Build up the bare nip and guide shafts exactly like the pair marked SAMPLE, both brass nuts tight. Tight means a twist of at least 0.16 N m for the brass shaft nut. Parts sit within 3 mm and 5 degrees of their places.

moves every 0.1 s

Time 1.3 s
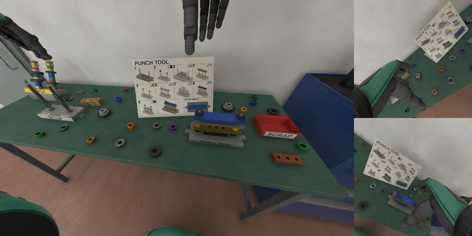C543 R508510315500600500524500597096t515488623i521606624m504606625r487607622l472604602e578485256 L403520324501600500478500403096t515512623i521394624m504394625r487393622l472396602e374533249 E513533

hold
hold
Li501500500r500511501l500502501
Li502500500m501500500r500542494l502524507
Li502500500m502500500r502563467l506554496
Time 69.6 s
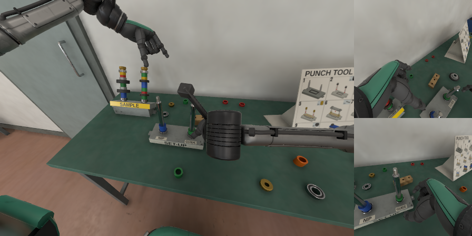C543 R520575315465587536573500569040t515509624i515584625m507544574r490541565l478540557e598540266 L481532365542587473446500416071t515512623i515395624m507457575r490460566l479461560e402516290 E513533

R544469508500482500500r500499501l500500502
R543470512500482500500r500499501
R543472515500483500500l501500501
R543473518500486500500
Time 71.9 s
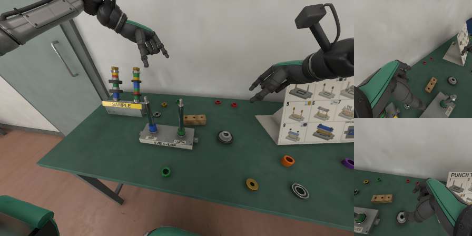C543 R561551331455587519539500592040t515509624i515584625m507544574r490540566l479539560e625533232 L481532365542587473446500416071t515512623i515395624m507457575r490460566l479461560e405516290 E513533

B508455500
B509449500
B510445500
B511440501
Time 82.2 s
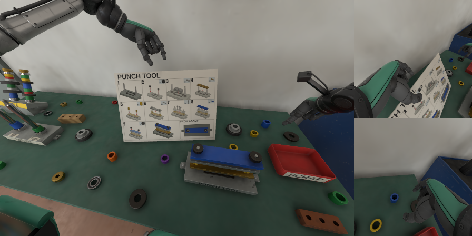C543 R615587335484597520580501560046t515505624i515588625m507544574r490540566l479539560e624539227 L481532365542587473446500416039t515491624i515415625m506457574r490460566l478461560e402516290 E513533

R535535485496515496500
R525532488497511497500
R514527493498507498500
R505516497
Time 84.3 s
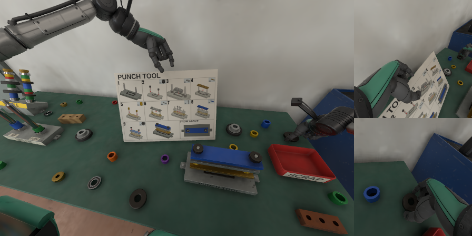C543 R626608330490598518588500548037t515509624i515580626m507544575r490540566l479539560e623544226 L491539359538589475445500417030t515484624i515422625m506457573r490460565l479461559e403516291 E513533

Ri500495500 L542523474503501504500t500503500i500498500m500500501r500500501l500500501e506496503
Ri500495500 L541523473503500504500i500497500e508492503
Rt500503500i500497500m500500499 L540524471503499504500e511492505
Rt500511500i501492499m500500497r500500498l500500498 L540524470502498503500e514491506
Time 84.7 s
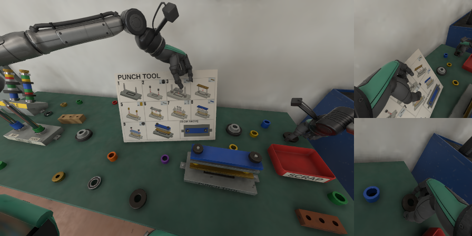C543 R626608330490598518588500548035t515509624i515576626m507544574r490540566l479539560e623544227 L508549348532592478445500417033t515486624i515420625m506457574r490460566l479461560e406514292 E513533

Rt501517499i502486497r500500497l501500497 L539524469502498503500
R500497500t501518498i502484496m500500497r500500497 L537524469502497503500
R499486502500499500500t501519497i502482496m500500497r500500497l501501497 L538524471502497503500
R497473507500497500500m500500497r500500497 L540526474502497503500e532489511
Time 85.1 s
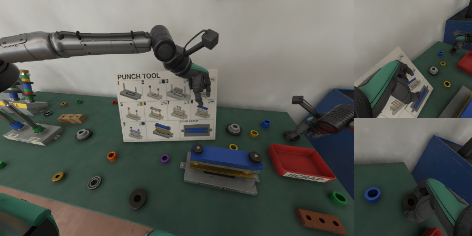C543 R625606330490598518588500548032t515512624i516575625m507544571r490540563l479539556e623543226 L522558337530594482448500415033t515486624i515420625m506457574r490460566l479461560e414510296 E513533

R491468519500491500500t501518498m500500497r500500497l500500498 L541529481502497504500e540491513
R484470530500485500500m500500497r500500497l500500498 L542530489503498504500e545497514
R480471533500481500500 L543532499502499503500e550504514
R479471530501480500500m500500497r500501497l500501498 L543533507502500503500e550509512
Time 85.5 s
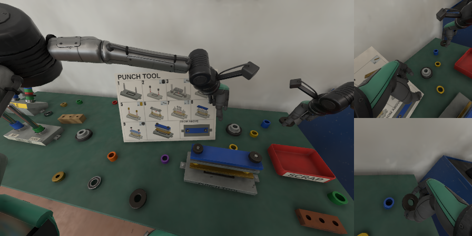C543 R619592342486598515575500566032t515512624i516575625m507544567r490540559l479540553e622541233 L542573332524596485450499414033t515486624i515420625m506457574r490460566l479461560e433508301 E513533

R479467522501480500500 L542532513502501503500e550514510
R478462513501481500500m500500497l500501498 L540530516502501503500
R476458500500482500500m500501498r500501499 L538532519502501503500
R475454489500482500500 L535531521503501502500
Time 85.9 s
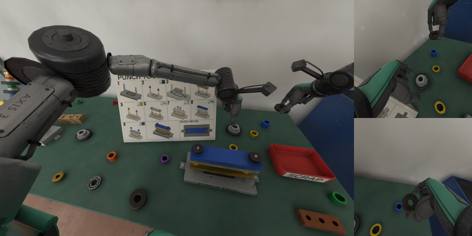C543 R610579347483598512557500582033t515512624i516575625m507544564r490541557l478541551e620538237 L557585338519597487448499414033t515486624i515420625m506457574r490460566l479461560e454516304 E513533

R477452480500483500500 L525529516502500501500
R479453474500483500500r499501499l500501500 L514525510
R480454473500483501500 L505514505501500500500
R481456475500483501500 L501504502
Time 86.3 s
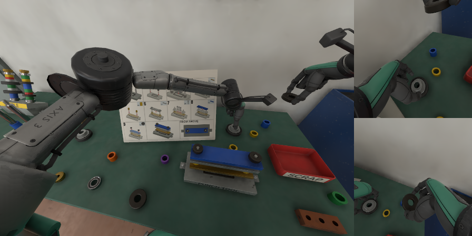C543 R601560338481598508534500594033t515512624i516575625m507545563r490542556l478542551e623533231 L565595342518598488448499415033t515486624i515420625m506457574r490460566l479461560e464525304 E513533

R483459478500482500500e502487492
R485462480500481500500 L499500500
R486463481499481500500
R486464481499481500500
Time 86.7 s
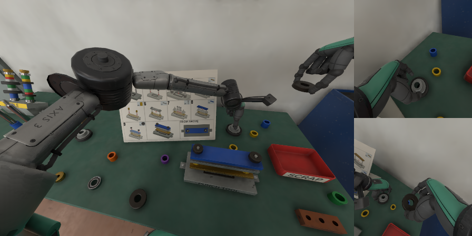C543 R593541328480598501505500600033t515512624i516575625m507545563r490542556l478542551e623529228 L565595342518598489448500415033t515486624i515420625m506457574r490460566l479461560e464525304 E513533

R487466484500483501500
R490473487500486501500
R495484492499492500500 L500499500
R498494497499497500500
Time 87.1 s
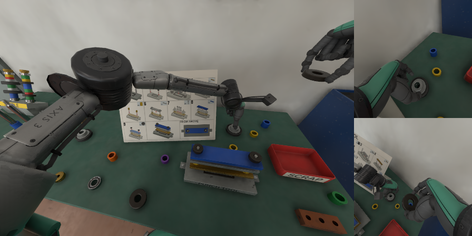C543 R590532323480598497488500599033t515512624i516575625m507545563r490542556l478542551e623527230 L565595343518598489448500415033t515486624i515420625m506457574r490460566l479461560e464525304 E513533

Rt502519498r500501499
hold
L500501500t500497500i500503500e502497499
L500508500t500494500i500505500
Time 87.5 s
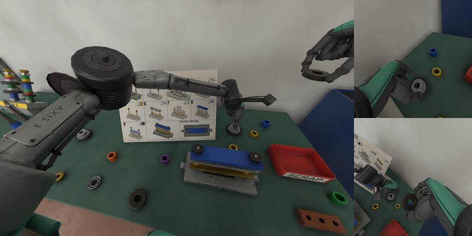C543 R590532323479598497488500599033t515512624i516575625m507545563r490543556l478542551e623527230 L565595343518598489448500415032t515486624i515420625m506457574r490460566l479461560e464524304 E513533

L501515501
L501518501t500496500i500505500
L500515500t500496500i500505500
L499509500
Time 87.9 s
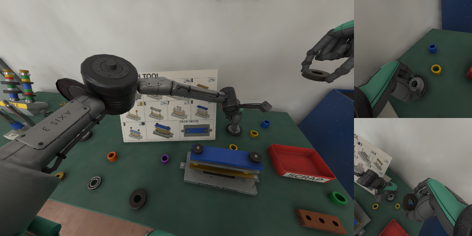C543 R590532323479598497488500599033t516512624i516575625m507545563r490543556l478542551e623527230 L565602343518598489448500415022t515480624i515428625m506457574r490460566l479461560e465528304 E513533

Lt500496500i500504500
L500500500t500501500i500504500
Lt500500499i499500500
Lt500493499i500506499m500500499r500500499l500500499
Lt501486497i501512497m500500497r500500497l501500497
Lt501482496i502516496
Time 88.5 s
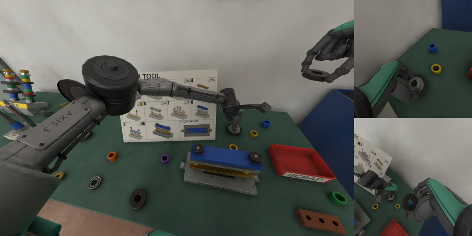C543 R590532323479598497488500599033t516512624i516575625m507545563r490543556l478542551e623527230 L565603343518598489448500415020t515478624i515430625m506457573r490460565l479461559e466528304 E513533

L499497499m500500497r500500497l501499497
L498485499t501483496i502516496m500500497r500500497l501500497
L494471497m500500497r500500497l500500498
L484460492500503500500m500500497r500500497l500500498e477472501
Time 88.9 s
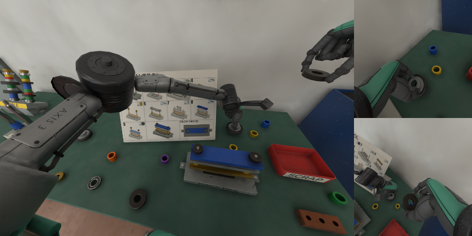C543 R590532323479598497488500599033t516512624i516575625m507545563r490543556l478542551e622527230 L564597342518598489448500415018t515477624i515430625m506456569r490460561l479461555e463525304 E513533

L474456486500506500500m500500497r500499497l500500498
L468456483500507500500
L465457483500507500500m500500497r500499498l500499498
L463458484500507500500
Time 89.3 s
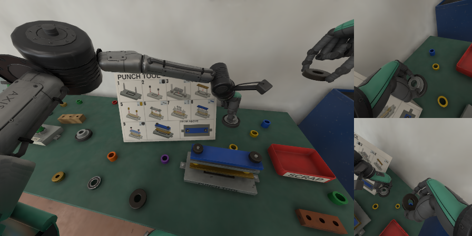C543 R590532323479598497488500599033t516512624i516575625m507545563r490543556l478542551e623527230 L552579336517598488441501420018t515477624i515430625m507456566r490459558l479461553e447514304 E513533

L462459486499507500500e456483492
L460461488499508501500m500499498r499499499l500499499e456485489
L458462491500510501500e455492488
L455465496500512501500e455501488
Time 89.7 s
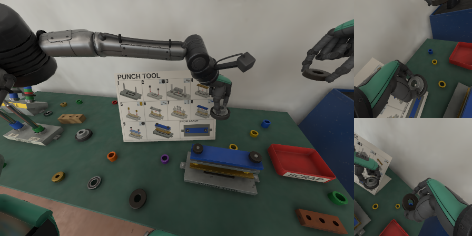C543 R590532323479598497488500599033t516512624i516575625m507545563r490543556l478542551e622527230 L535563332515598487432501427019t515477624i515430625m507456563r490458557l478459551e428508300 E513533

L453468500499513500500i503517496r500498499l500499500e456506487
L452470502499513500500e459509486
L452469502499512500500e464508485
L453468501499511501500e468506484
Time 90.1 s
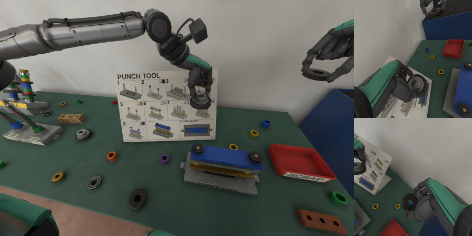C543 R590532323479598497488500599033t516512624i516575625m507545563r490543556l478542551e623527230 L518552332513598484422501438019t515477624i516431625m507455563r490457556l478458551e411511294 E513533

L453467500500510501500e472505484
L453467499500509500500e475505484
L455469499499508500500e479504485
L462473499499507500500e485502488
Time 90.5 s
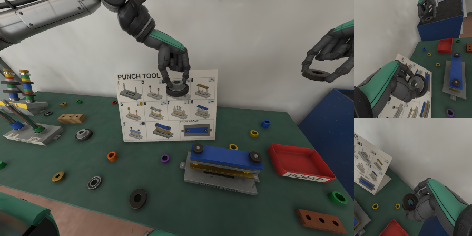C543 R590532323479598497488500599033t516512624i516575625m507545563r490543556l478542551e623527230 L497538332511598482413501450019t515477624i516431625m507455563r490457556l478458551e400513287 E513533

L472479500500506500500
L485489500
L495495500
hold
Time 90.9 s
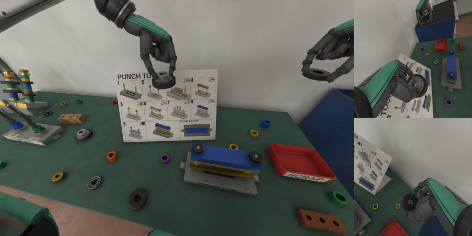C543 R590532323479598497488500599033t516512624i516575625m507545563r490543556l478542551e623527230 L489532332510598482411501455019t515477624i516431625m507455563r490457556l478458551e397513285 E513533

hold
hold
B500503500
B500507500
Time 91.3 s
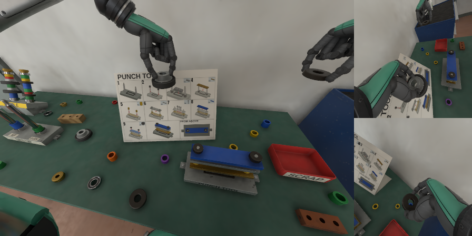C543 R590532323479598497488500599033t516512624i516575625m507545563r490543556l478542551e622527230 L489532332510598482411500455019t515477624i516431625m507455563r490457556l478458551e397513285 E513533

B499513500
B499518500
L497499499500500500500 B499524500
B499529500
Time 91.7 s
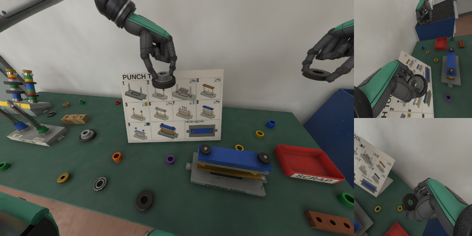C543 R590532323479598497488500599033t516512624i516575625m507545563r490543556l478542551e622527230 L489532332509598482411500455019t515477624i516431625m507455563r490457556l478458551e397513285 E513533

B499534500
B499539499
B498543499
Lt503483496 B498547500
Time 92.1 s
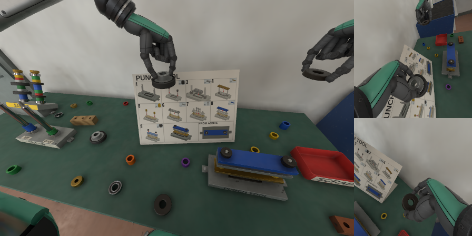C543 R590532323479598497488500599033t516512624i516575625m507545563r490543556l478542551e622527230 L489532331509598482411500455019t515477624i516431625m507455563r490457556l478458551e397513285 E513533

L498499500 B498551500
B498555500
B497558500
B497560500
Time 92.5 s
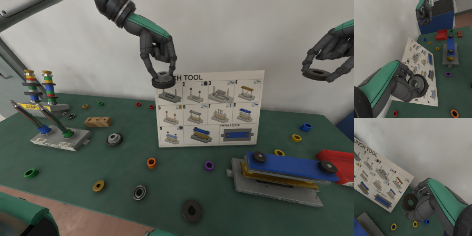C543 R590532323479598497488500599033t516512624i516575625m507545563r490543556l478542551e622527230 L489532332509598482411500455019t516477624i516431625m507455563r490457556l478458551e397513285 E513533

Rt503518497i501483497 B498563499
B498565499
B497567500
B497568500
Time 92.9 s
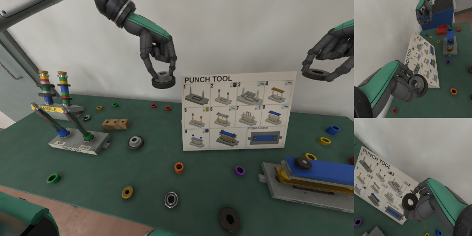C543 R590532323479598497488500599032t518513624i515576625m507545563r490543556l478542551e622527230 L489532332509598482411500455019t516477624i516431625m507455563r490457556l478458551e397513285 E513533

Rt499517498 B497569500
Lt500483496 B497569499
B497568499
B498568499
